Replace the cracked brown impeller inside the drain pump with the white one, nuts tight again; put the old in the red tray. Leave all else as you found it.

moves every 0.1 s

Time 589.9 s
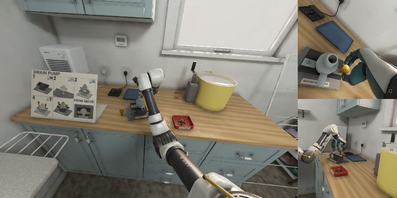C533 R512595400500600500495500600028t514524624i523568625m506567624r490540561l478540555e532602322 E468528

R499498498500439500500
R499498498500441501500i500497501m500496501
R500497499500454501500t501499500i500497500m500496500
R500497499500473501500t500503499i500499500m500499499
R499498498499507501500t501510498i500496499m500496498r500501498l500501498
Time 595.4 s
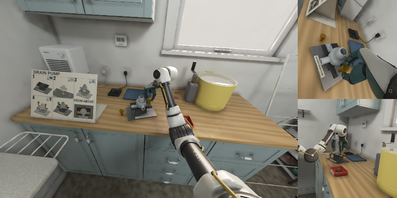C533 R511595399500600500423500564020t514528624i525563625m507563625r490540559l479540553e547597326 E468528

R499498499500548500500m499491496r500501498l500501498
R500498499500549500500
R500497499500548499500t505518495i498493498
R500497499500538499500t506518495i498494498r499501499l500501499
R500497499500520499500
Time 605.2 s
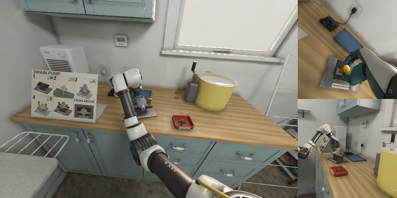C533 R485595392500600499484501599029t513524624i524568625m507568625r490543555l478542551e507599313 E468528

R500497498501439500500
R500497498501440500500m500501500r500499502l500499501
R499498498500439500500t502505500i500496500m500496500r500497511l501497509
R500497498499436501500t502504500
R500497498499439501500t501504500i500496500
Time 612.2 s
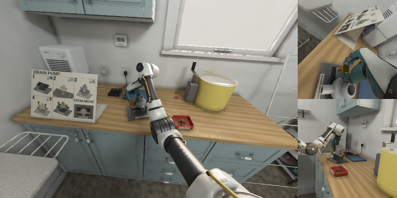C533 R484595392500600500400500506022t516527625i524565626m506563625r491541566l479539559e526588327 E468528

Rt501520494i499493497m499494497r499500497l501500497
Rt500520494
R499497498i499491498m500494498r500500497l501501497
Rr500500497
R499497498500509500500t500519494i498491497m500493497l500500498
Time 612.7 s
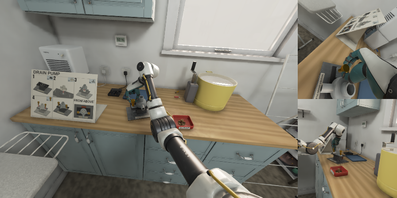C533 R485595392500600500400500504020t515529624i524565626m506563625r490540561l479540555e526586328 E468528

R499497498500530499500r500501497l500500498
R499497498500551499500
R499497498500561500500r500501497l500501498
R499497499501563501500
R499497499501563500500
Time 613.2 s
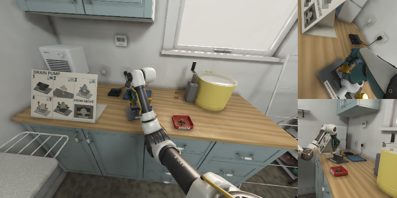C533 R485595392500600499438500578020t513529624i523564625m506563625r490541557l478541552e520599320 E468528

R499497499501563500500t503520494i499492498r500501498l500501498
R499497499500564499500
R499497499500563499500t503516496i499494498m500494498r500501499l500501499
R499497499501549499500t501506498i500498499m500498499r500500501l500500501
R499497499502529499500t500499500i500501500m500501500r500499501
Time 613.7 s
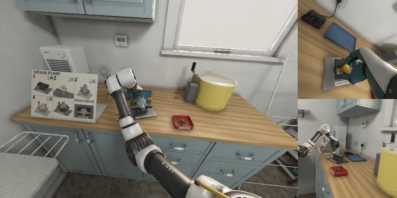C533 R485595392499600500527500596021t512528624i524564625m506564625r490542557l478542551e503597311 E468528

R500497500501494499500t501497500i500503500m500503500
R500497500500461499500t501496500i500505500m500504500l500499501
R501498499500443500500i500503500
R501498498500439500500i500501500
R500498498500439500500t500499500r500500501l501500500
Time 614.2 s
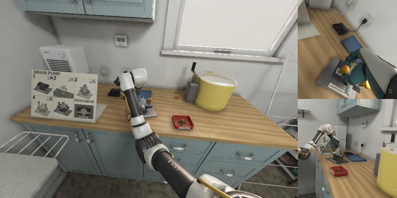C533 R485595392500600500459500591029t513524624i524568625m506568625r490541557l478541552e511600315 E468528

R500498498500439500500t501499500i500501500m500501500r500500502l501500502
R500498498500438500500t502506500i500497500m500496500r500499509l501498507
R500498498500437500500t502506500
R500497498500444501500
R500497499500461502500t500499500i500497501m500496501
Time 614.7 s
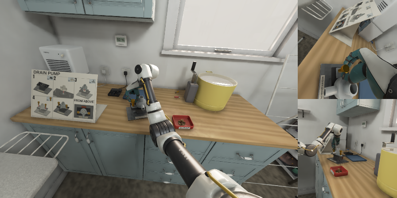C533 R484595392501600501401501516023t515527625i524566625m506565625r490540566l479539559e525591326 E468528

R500498499499491501500t500499500i500497501
R500499498499526500500t500502499i500501500m501500500
R500499498500551500500t500509498i499498499m500498498r500500499
R500499498501562501500t501516496i499495498m500495497r500500497l501501498
R499498498501563501500t502520494i499491497m499491496
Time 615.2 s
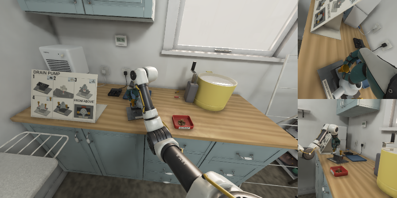C533 R485595392500600500426500567020t514528624i524565625m506563625r490540564l479539558e522597322 E468528

R499498498500562500500t503518495r500500497l501501497
R498498499500562499500t504518495i499491497r500500497
R498498499500563499500m500492497r500500497l500500498
R498497499500561499500t503513497i499494499m500495498
R499497499501546499500t501504499i500499500m500499500r500500501l500500501
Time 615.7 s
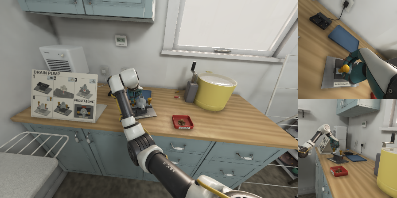C533 R485595392499600499519501598020t513528624i524564625m506562625r490540561l479540555e504598312 E468528

Rt500499500i500502500m500502500
R499498499500487499500t501497500i500504500m500504500
R499498499500456500500t501497500i500504500m500504500r500500501
R500498499500441500500
R501498498501439500500
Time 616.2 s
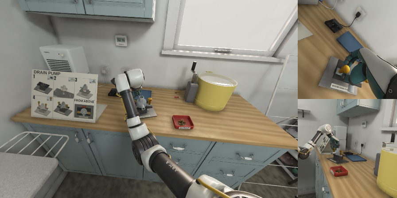C533 R485595392500600500474500597028t513524624i524568625m506567625r490540563l479540557e508600313 E468528

R500497498500439500500t501500500m500502500r500500501
R499498498500439500500t502503500i500498500m501499500r500500503l500499503
R499497499500437500500t502505500i500496500m501496500
R500498498500436500500
R501497498500447501500t501500500i500496500m500496500
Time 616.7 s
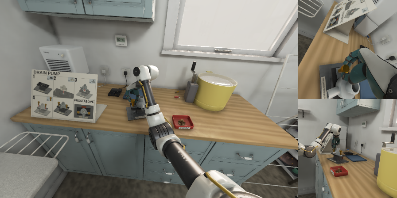C533 R484595392501600501404501527023t515527624i524565625m507564625r490540566l479539560e524593325 E468528

R500497498500465502500t500502500i499500500m499500500
R500498498499498501500t500509498i499496499m500497499r500500499l500501498
R500498498500532500500t501517496i499493498m500495498r500500497l501500497
R499498498500555500500t501519495i499492498m500493497
R499498498500563501500t502518494i498490497m499491496r500500497l501500497
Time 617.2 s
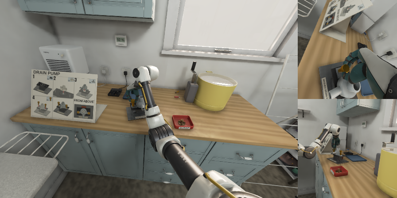C533 R485595392500600500416500554020t514529624i524564625m506564625r491540563l479539557e524595324 E468528

R499498499500563501500r500500497
R499498499500561500500t504518495m500491497l500500498
R499498499500562499500r500500497l500500498
R499498499500564499500
R499498499501560499500t502512497i499495498m500495498
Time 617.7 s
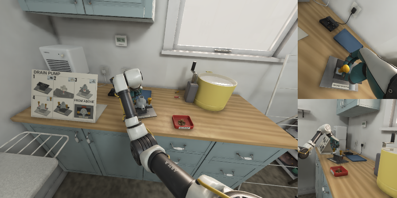C533 R485595392499600499505501600020t514528624i523564625m506563625r491540559l479539554e507600313 E468528

R498498499501543498500t500502500i500499500m499499500r500500501l500500501
R499498499500517499500t500499500i500502500m499502500
R499498499500479499500t501497500i500504500m500504500
R500498499500451500500t501497499i500504500m500504499
R500498499501440500500
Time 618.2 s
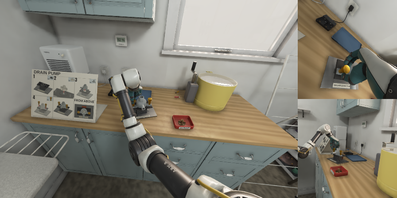C533 R485595392500600500490500599027t514525624i524568625m506567624r491540561l479539555e506599312 E468528

R501497499500439500500
R500498498500439500500t500499500
R499498498500439500500t501504501i500496500m501497501r499500506l500500505
R499498498500437500500
R500497498500437500500i500496500
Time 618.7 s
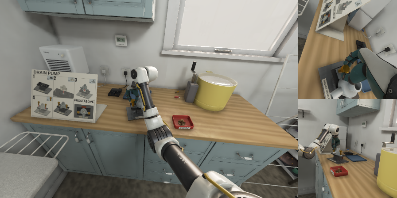C533 R484595392501600500409501542024t514526625i524565625m506565625r490540566l479539559e523596323 E468528

R500497498500450501500t501501500m500498500r500501501
R500497498500470502500t501508498i500497499m500498499r500501499l500500499
R500498498500506501500t501514496i499494498m499495498r500500497l501500497
R500498499500538500500t501520494i499492497m499493497r500500497
R499498498500557500500t501518494r500500497l501501497
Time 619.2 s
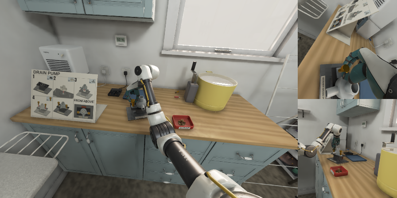C533 R485595392501600500408501538020t514529624i524564625m506563624r490540563l479539557e525592325 E468528

R499497499500563501500t502518495i498491498m500493498r500500497l501500498
R499497499500564501500r500500497l501500498
R499497499500562500500r500500497l500500498
R499498499500563499500i499491497m500493497r500500497l500500498
R499498499500564499500
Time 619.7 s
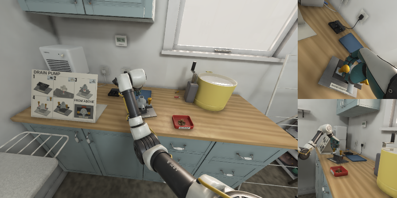C533 R485595392499600499477501597020t514528624i523564625m506563625r490540560l479540554e510600314 E468528

R499497499501556499500t502509498i499496499m500497499r500500499
R499497499501540499500t501500500i499501500m500500501r500500501l500500501
R499497499501509499500t501498500i499503500m500502500
R499498499500473499500t501496500i500505500m500504500
R500498499500448499500i500505500m500504499
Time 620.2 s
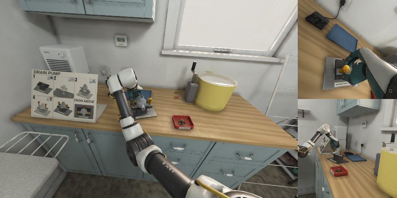C533 R485595392500600500507500600027t514525624i523567625m506566625r490540560l478540554e503598311 E468528

R501498498500439499500m500503500
R500498498500438500500m500502500r500500502l501500501
R500498498500439500500t501500500m500502500r500500503l500500502
R499498498500439500500t501506500i501496500m500496500r500500506l500499505
R500497498500438500500
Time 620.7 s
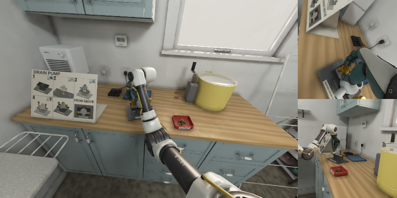C533 R484595392501600500418501557026t514526624i524568625m506567625r490540564l478539558e521598321 E468528

R500498498499439501500i500496500
R500497499499454502500t500499500i500496500m500496500
R499497499499471502500i500496500m500501500
R499497498500487501500t500506499i500499500m500499500r500501499
Rt501515496i499497498m500497498r500500498l501501498
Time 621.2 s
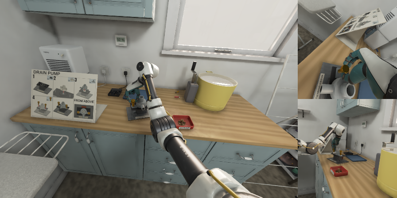C533 R485595392500600500400500503023t515526625i524565626m506564625r490540566l478539559e526586328 E468528

R501498498t502517496i499496499m500495498r500500497
R500498498500500500500t501512497i499497499m500497499r500500497l501501497
Rt502512497i499495499m500495499r500500497
R499498498500515499500t502512497i499494498m500494498r500500497l500500498
R499498499500538499500t502513496r500500497l500500498
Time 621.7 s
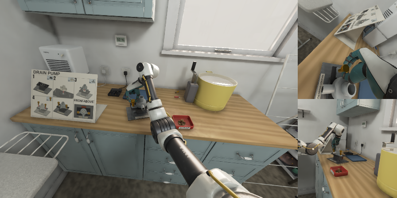C533 R485595391500600500401500515020t515529624i524565625m506564625r490540561l479540556e526588327 E468528

R499498498500556500500t502514496i499494498r500500497l500500498
R499498498501562501500t502516495i499493498r500500497l500501498
R499498499501562500500t502519494i499492498m500493497l500501498
R499498499500562500500r500501498l500501498
R498498499500562500500l500501498
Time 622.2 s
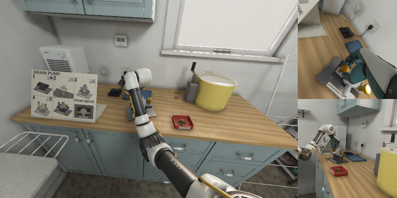C533 R485595392499600499462500592020t514529624i524564625m506563624r491540558l478541552e515601317 E468528

R499498499500563499500
R499498499500559499500t502512497i499496499m500496499
R499498499501544499500t501503500i500499500m500499500l500500501
R499498499501520499500t501499500i500502500m500501500l500499501
R499498499500483499500t501497500i500504500m500504500
